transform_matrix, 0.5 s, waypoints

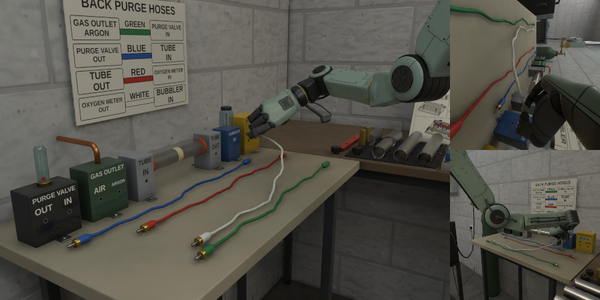R 717 -82 947, 77 14 -62, -18 98 0, 3, tips 23 40 129, 24 70 131, 8 54 76, -14 52 67. Base. Camera -20 832 1207, 66 -71 -25, -73 -68 -1
matrix: -0.612 -0.175 0.772 0.717 -0.107 0.985 0.139 -0.082 -0.784 0.002 -0.621 0.947; gripper: 0.003; thumb: 0.023 0.040 0.129; index: 0.024 0.070 0.131; middle: 0.008 0.054 0.076; ring: -0.014 0.052 0.067
base: 0.000 0.000 0.000

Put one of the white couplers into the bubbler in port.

matrix: -0.621 -0.175 0.764 0.733 -0.107 0.985 0.138 -0.080 -0.776 0.004 -0.630 0.912; gripper: 0.000; thumb: 0.023 0.047 0.126; index: 0.025 0.063 0.128
